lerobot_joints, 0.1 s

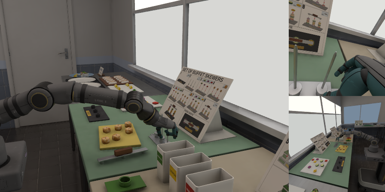R joints 22 60 6 41 15 37 9, 721 -169 64, 24 36 -90, 86 -51 2, 25, tips 12 13 105, 13 66 105, 5 37 62. Torso joints 487. Base. Camera 322 -1019 473, 33 91 -25, 94 -34 -1
{"j1.pos": 22.4, "j2.pos": 59.8, "j3.pos": 5.6, "j4.pos": 41.2, "j5.pos": 15.2, "j6.pos": 37.1, "j7.pos": 9.0, "grip.pos": 32, "thumb_x.pos": 12.2, "thumb_y.pos": 13.2, "thumb_z.pos": 104.9, "index_x.pos": 12.8, "index_y.pos": 65.8, "index_z.pos": 105.3, "middle_x.pos": 5.1, "middle_y.pos": 36.6, "middle_z.pos": 62.3, "t1.pos": 487.1, "forward.pos": 0.0, "left.pos": 0.0, "turn_left.pos": 0.0}

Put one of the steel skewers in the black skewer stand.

{"j1.pos": 22.5, "j2.pos": 60.1, "j3.pos": 5.7, "j4.pos": 41.5, "j5.pos": 15.3, "j6.pos": 36.6, "j7.pos": 8.7, "grip.pos": 31, "thumb_x.pos": 12.3, "thumb_y.pos": 13.0, "thumb_z.pos": 104.9, "index_x.pos": 12.6, "index_y.pos": 65.2, "index_z.pos": 105.4, "middle_x.pos": 5.0, "middle_y.pos": 36.6, "middle_z.pos": 61.5, "t1.pos": 487.1, "forward.pos": 0.0, "left.pos": -0.2, "turn_left.pos": 0.0}
